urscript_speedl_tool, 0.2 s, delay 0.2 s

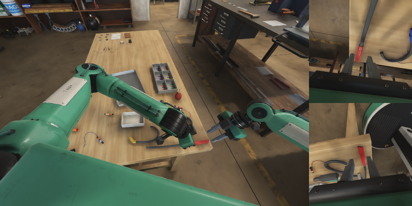R 265 524 239, -49 87 -7, 14 0 -99, 32. L 163 528 223, 49 87 7, -15 0 99, 32. Base. Head 14 50. Camera 1313, 0 77 64, 100 0 0

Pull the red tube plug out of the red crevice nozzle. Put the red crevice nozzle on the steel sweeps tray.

speedl(in_tool([0.007, 0.009, 0.053, 0.00, 0.00, 0.00]), a=5) # right
rq_move(180) # right
speedl(in_tool([0.038, -0.005, 0.058, 0.02, 0.01, 0.04]), a=5) # left
rq_move(181) # left
set_base([0.000, 0.000, 0.00])
set_head([0.00, 0.00])
